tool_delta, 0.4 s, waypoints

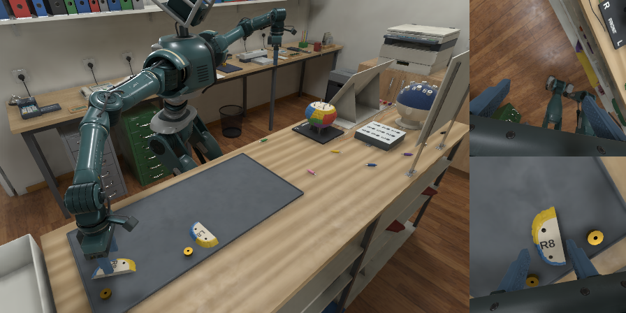R -331 596 426, -1 100 0, 19 0 -98, 56. L 206 358 1438, 0 100 0, -12 0 -99, 110. Base. Camera 642, -1 56 83, 100 2 0

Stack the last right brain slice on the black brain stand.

R500499530 L500500500
